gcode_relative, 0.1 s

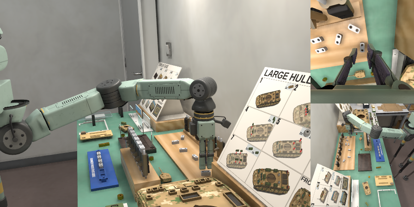R 832 -182 862, 0 0 -100, -20 -98 0, 28. Base. Camera 459 -1035 1275, 24 95 -22, 96 -26 -6

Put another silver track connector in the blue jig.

G91 G1 X1.1 Y-1.0 Z-6.1 A0.0 B0.0 C0.5 S27.8
